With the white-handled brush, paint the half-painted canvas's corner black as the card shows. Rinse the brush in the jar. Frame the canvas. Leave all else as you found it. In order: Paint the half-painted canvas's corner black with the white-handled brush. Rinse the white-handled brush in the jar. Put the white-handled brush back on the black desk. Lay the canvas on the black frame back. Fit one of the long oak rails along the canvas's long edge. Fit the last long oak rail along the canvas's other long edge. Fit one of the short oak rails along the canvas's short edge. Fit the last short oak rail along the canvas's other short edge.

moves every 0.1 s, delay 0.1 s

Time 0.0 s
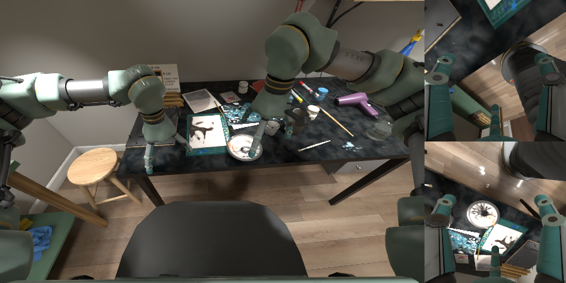C548 R535580330500600500400500499142t500418647i571541647m429541647e600538310 L459601330500600500600500501142t500582647i571459647m429459647e392540308 E500547

R500499499 L500499499
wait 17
R502498500500499500500t500501500i499500500m501500500 L500498499t500499500i499500500m501501500
R509498505500491500500t500509500i492496500m508496500 L503496497t500491500i492505500m508505500
R520497511500481500500t500512500i490494500m510494500 L505493494t500488500i490506500m510506500
R534496520500468500500t500511500i491494500m509494500 L508490492t500489500i490506500m510505500
R545494528500457500500t500507499i491495499m509495499 L509488491t500492500i491505500m509505500
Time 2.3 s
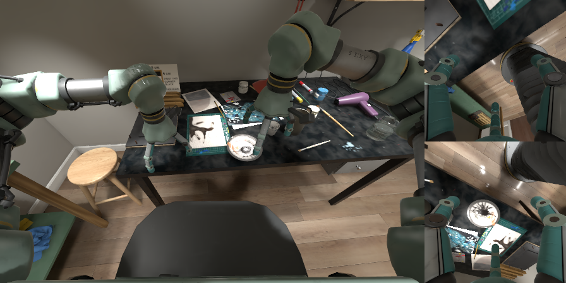C548 R538580332500600500401500490130t500427647i563537647m437537647e602537308 L460600329500600500600500501131t500574647i564463647m436463647e393540308 E500547

R551493532501451500500t500506500i491495500m509495500 L512485490t500494500i490506500m510505500
R553493533501448500500t500505500i491495500m509495500 L513483488t500495500i490505500m509506500
R553493533501448500500t500506500i490494500m510494500 L514482487t500495500i490505500m509506500
R553494534500447500500t500507500i490494500m510494500 L514482487t500493500i490506500m510506500
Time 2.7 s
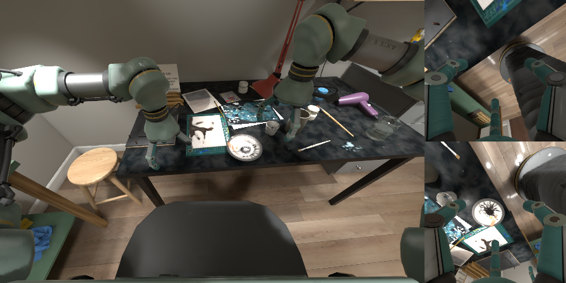C548 R555578343500600500421500439108t500436647i553530647m447530647e610532301 L464595326500600500600500500107t500564647i552470647m448470647e395537310 E500547

R552493534501447500500t500508500i490494500m510494500 L514482487t500492500i490506500m510505500
R552493533501447499500t500508500i490494497m510494497 L514482487500501500500t500492500i490506497m510505498
R551493533501448499500t500508500i490494493m510494493 L513484488t500492499i490506492m510506493
R550494531501450499500t500508500i490494489m510494489 L510486490t500492500i490506489m510506490
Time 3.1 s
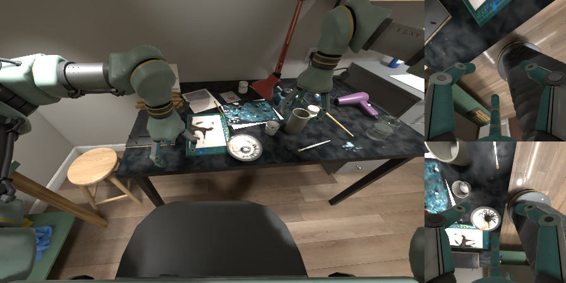C548 R574576355499600500474499404082t500445647i540523646m460523646e613527297 L469589321500600500600500500083t500555647i540477646m460476646e400533311 E500547

R542494527501457500500t500509499i489494489m511494489 L508489492t500491499i491505489m510506488
R533495521501466499500t500512494i490494493m510494493 L507490493t500488493i496502494m504502494
R519496512501479499500t500512490i490495497m509495497 L504493494t500488490i497502497m503502496
Rt500512488i494497499 Lt500488488i499501499
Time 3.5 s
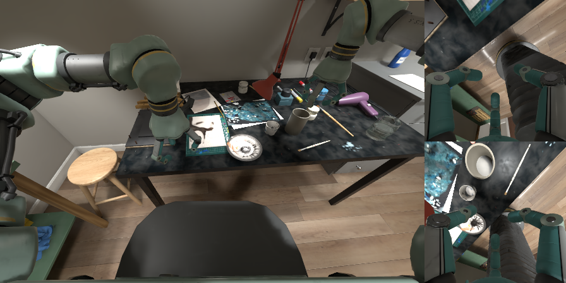C548 R590575365499600500527500404053t500457645i526515634m474515634e610524298 L472585319500600500600500500056t500543645i528484634m472484634e403530312 E500547

Rt500511491i495497499m505497499 Lt500489496i493504497m507504496
Rt500508496i495497500m505497500 Lt500502502i500500499m501500499
R499498499t500506499 Lt500502499
Rt500505500 Lt500497497i497502499m503502499
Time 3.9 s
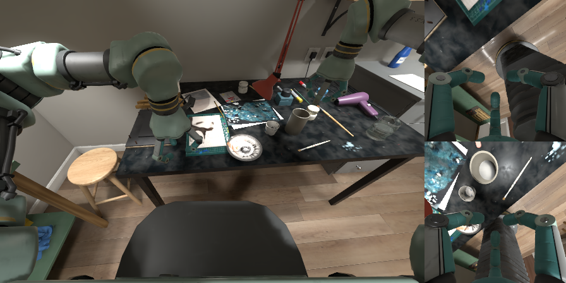C548 R592574367500600500535500406032t500472633i519511633m481511633e610524298 L473584318500600500600500500042t500531637i524486632m476486631e403530312 E500547

Rt500505500 Lt500489495i487507493m512507493
Rt500502499i499499499m501499499 Lt500500499i501499501m498499501
Rt500505498i494496496m506496496 Lt500502499i505497503m495497503
R498498498t500501500i499499499m501499499 Lt500505500i508496504m492496504
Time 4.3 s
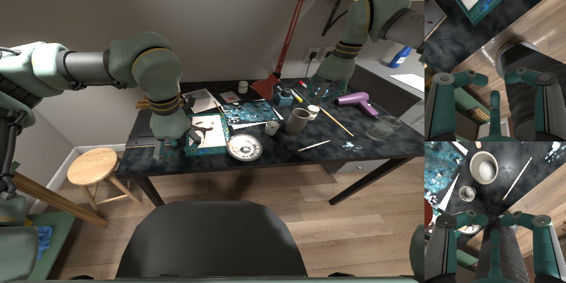C548 R592574367500600500535500406025t500477633i516510633m483510633e610524298 L473584318500600500600500500031t500526633i519489629m481489629e403530312 E500547

R498497497t500504498i496498497m505497497 L499498498i504498501m496498501
R498497497t500501501i503502502m497502502 Lt500501500
hold
hold
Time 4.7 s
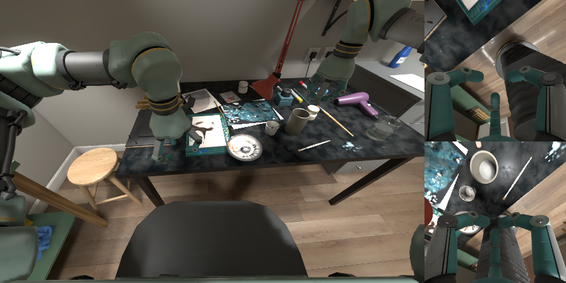C548 R592574367500600500535500406017t500481631i513508631m487507631e610524298 L473584318500600500600500500046t500531633i526485633m473485632e403530312 E500547

hold
R501500499
R515507498
R541521497499501501500e510511495
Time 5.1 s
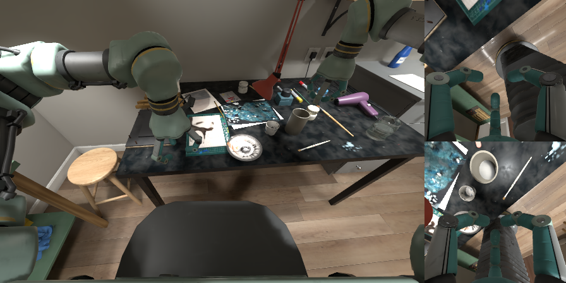C548 R592574367500600500535500406022t500481632i516509633m483509633e610524298 L473584318500600500600500500046t500531633i527485633m473485632e403530312 E500547

R569535493499502501500e518516489
R581540488500503500500e521517486
R567532487e517514487
R538517490
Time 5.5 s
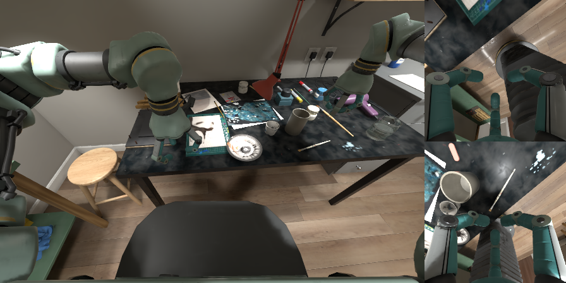C548 R615586364499600499533500405022t500481632i516509633m483509633e616528294 L473584318500600500600500500046t500531633i527485633m473485632e403530312 E500547

R513505495
hold
hold
hold
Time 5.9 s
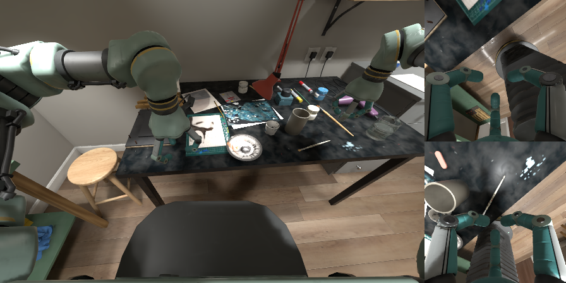C548 R621589363500600500532500405022t500481632i516509633m483509633e619530291 L473584318500600500600500500046t500531633i527485633m473485632e403530312 E500547

R500508499
R500519499
R499536500
R499547501
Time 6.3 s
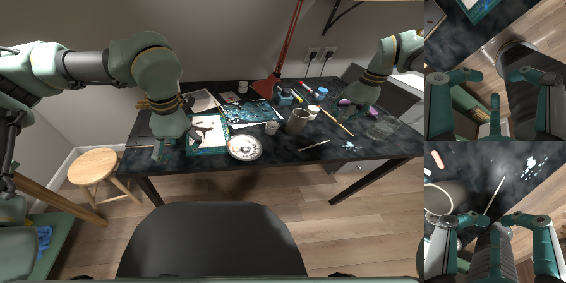C548 R622594363500600500532500405022t500481632i516509633m483509633e619532292 L473584318500600500600500500046t500531633i527485633m473485632e403530312 E500547

R499554501500499500500
R500554500
R500550500
R500543499
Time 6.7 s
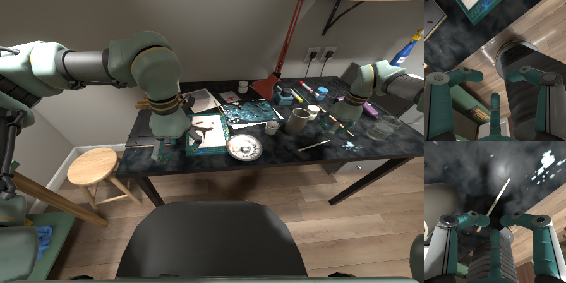C548 R622613363500600499533500406022t500481632i516509633m483509633e620541293 L473584318500600500600500500046t500531633i527485633m473485632e403530312 E500547

R499532499
R499521498
R498510499
hold
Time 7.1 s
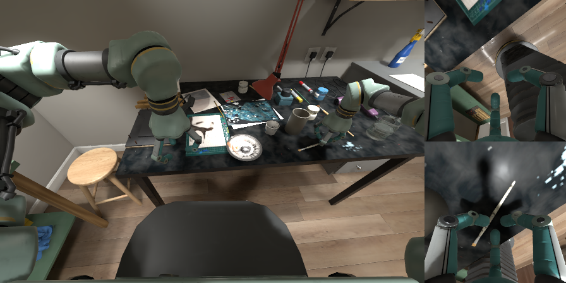C548 R622625363500600500533500406022t500481632i516509633m483509633e620548294 L473584318500600500600500500046t500531633i527485633m473485632e403530312 E500547

R499499499
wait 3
R499502499
R499507499
R498512499
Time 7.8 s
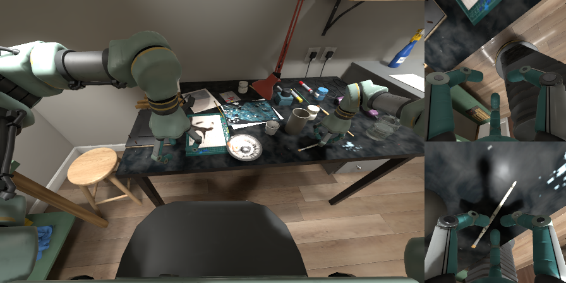C548 R622626364500600500533500406022t500481632i516509633m483509633e620549295 L473584318500600500600500500046t500531633i527485633m473485632e403530312 E500547

R499514498
R499512498
R499508498
R499503499
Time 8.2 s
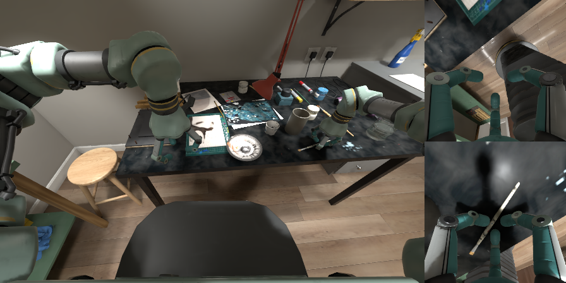C548 R622631363500600500533500406022t500481632i516509633m483509633e619552295 L473584318500600500600500500046t500531633i527485633m473485632e403530312 E500547

hold
hold
Rt500505500i496498500m504498500
hold
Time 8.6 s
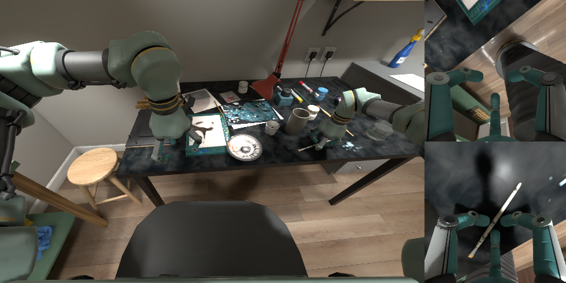C548 R622632364500600500533500406022t500481633i516509633m483509633e619553295 L473584318500600500600500500046t500531633i527485633m473485632e403530312 E500547

Rt500505500i496497500m504498500
Rt500504500i496497500m504498500
Rt500504500i496497500m504498500
Rt500499500i496498500m504497500
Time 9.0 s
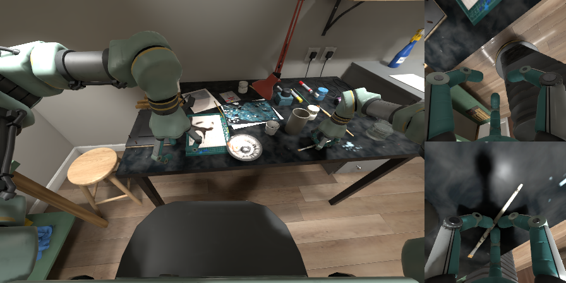C548 R622632364500600500533500406010t500487633i511506633m488507633e619553295 L473584318500600500600500500046t500531633i527485633m473485632e403530312 E500547

Ri496497500m504497500
Ri496497500m504497500
Ri496497500m504497500
Ri498498500m502498500
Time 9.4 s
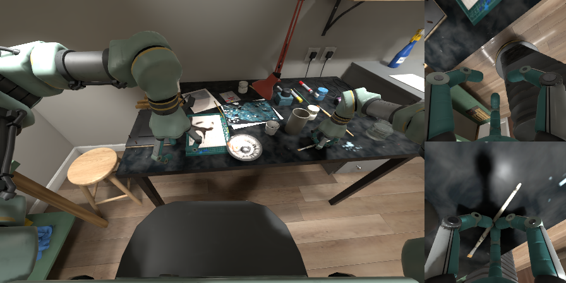C548 R622632364500600500533500406005t500485633i507504633m493504633e619553295 L473584318500600500600500500046t500531633i527485633m473485632e403530312 E500547

Rt500503498i498498497m502498497
Rt500504498i496498496m504498496
Rt500504498
R499496499t500504498
R499493499m504497497
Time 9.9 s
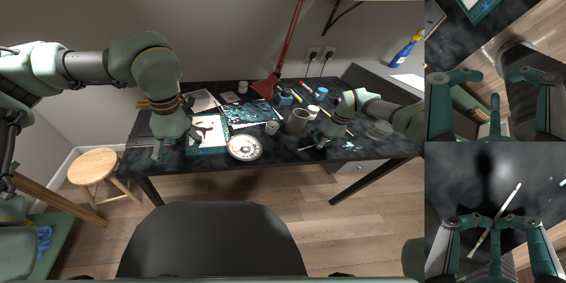C548 R622632364500600500533500406004t500486632i507504632m493504632e619553295 L473584318500600500600500500046t500531633i527485633m473485632e403530312 E500547

R499488499500500499500
R499485499
R499481499
R499477498
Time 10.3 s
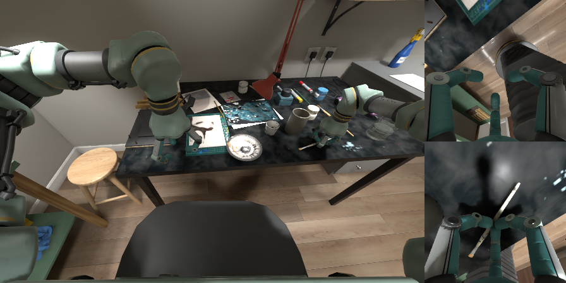C548 R622628364500600500533500406004t500486632i507504632m493504632e619551295 L473584318500600500600500500046t500531633i527485633m473485632e403530312 E500547

R498465498500499500500
R496454498500498500500
R487448496501491498500
R476450492503482496500
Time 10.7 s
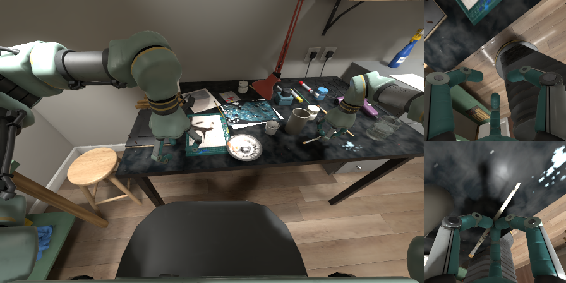C548 R621616363501600500535500406004t500486632i507504632m493504632e620545294 L473584318500600500600500500046t500531633i527485633m473485632e403530312 E500547

R466458489504473494500
R460466487505469493500
R457473486505467493500
R456475486505466493500
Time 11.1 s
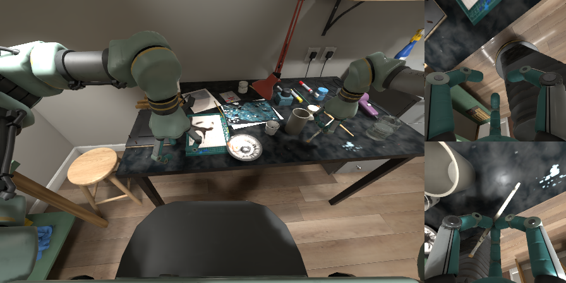C548 R610602360507600507563501422004t500486632i507504632m493504632e623536289 L473584318500600500600500500046t500531633i527485633m473485632e403530312 E500547

R456477486506465494500
R457480486506465494500
R457483485507466496500
R457486485508466497500e502492494
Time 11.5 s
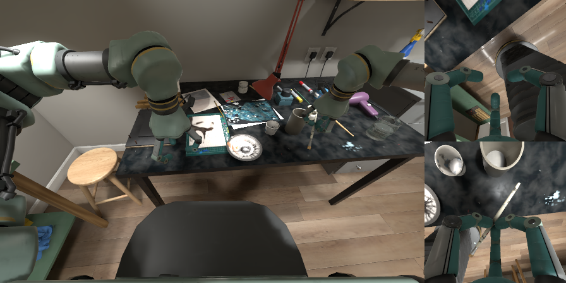C548 R595595356510598518590499456004t500486632i507504632m493504632e624531285 L473584318500600500600500500046t500531633i527485633m473485632e403530312 E500547

R457488486509466498500
R457490486509466498500
R458490486509466499500
R458489486509466500500
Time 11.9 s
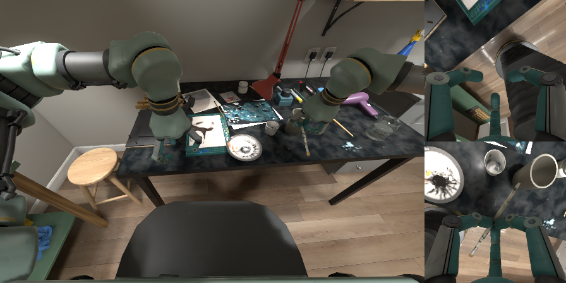C548 R579591352503595531600498496004t500486632i507504632m493504632e626529282 L473584318500600500600500500046t500531633i527485633m473485632e403530312 E500547

R458487486508466501500
R458486486508465502500
R458485487508465503500
R459484487508466504500
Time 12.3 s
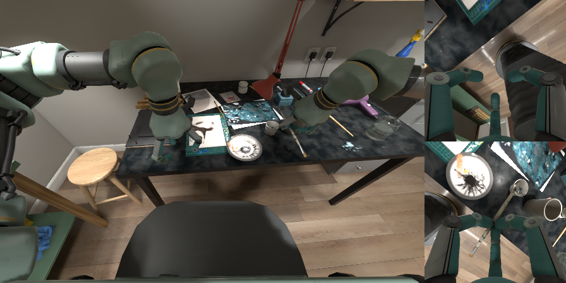C548 R564587347487591539592497538004t500486632i507504632m493504632e627529281 L473584318500600500600500500046t500531633i527485633m473485632e403530312 E500547

R459483487508466505500
R460483487508467505500e499500502
R466485489507472504500
R474488492505478503500
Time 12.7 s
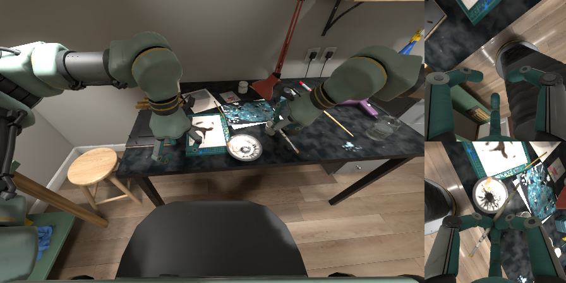C548 R549581343466586538569496572004t500486632i507504632m493504632e627530280 L473584318500600500600500500046t500531633i527485633m473485632e403530312 E500547

R484492495503487502500
hold
hold
hold
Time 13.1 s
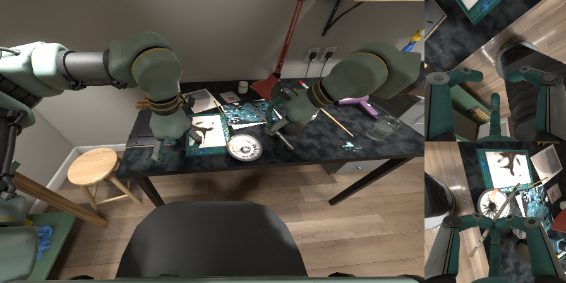C548 R544579342458584535558495582004t500486632i507504632m493504632e626530281 L473584318500600500600500500046t500531633i527485633m473485632e403530312 E500547

hold
hold
R500500499
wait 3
B501501500
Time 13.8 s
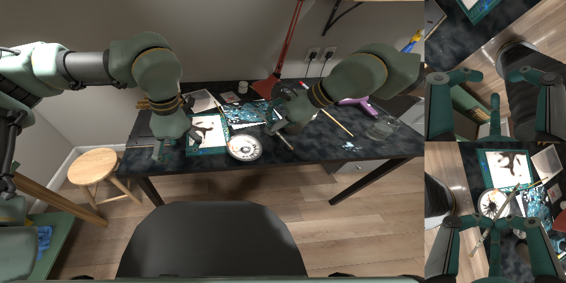C548 R544579342458584535558495582004t500486632i507504632m493504632e626530281 L473584318500600500600500500046t500531633i527485633m473485632e403530312 E500547

B507506503
B519515509
B531525515
B539531519
